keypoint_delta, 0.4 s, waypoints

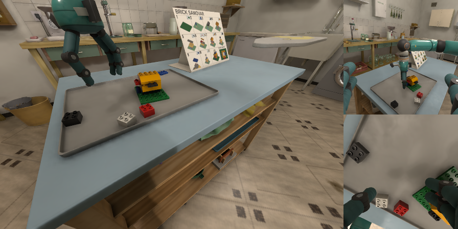R -177 99 299, 10 99 -8, 30 5 95, 72, tips 0 -45 145, 12 44 146, -12 44 146. L -319 -156 -21, 29 7 95, 96 -4 -29, 126, tips 0 75 145, 12 -74 147, -12 -74 147. Base. Head -46 38. Camera 980, 0 61 79, 100 0 0

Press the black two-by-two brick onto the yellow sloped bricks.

R448513431535505512433500524t500500500i500501500m500500500 L500500500
